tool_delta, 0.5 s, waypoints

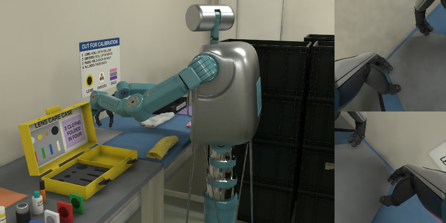R -329 603 1978, -1 100 1, -95 -1 33, 49, tips 15 15 125, 21 78 125, 4 79 126. L -399 602 1815, 0 100 0, 89 1 -46, 49, tips 15 -15 125, 21 -79 126, 4 -79 125. Base. Camera 1462, 0 26 97, 100 -1 0

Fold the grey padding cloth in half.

R501505517500500500500t500500500i500500500m500500500 L499494518500500500501t500501500i500500500m500501500 B500500500
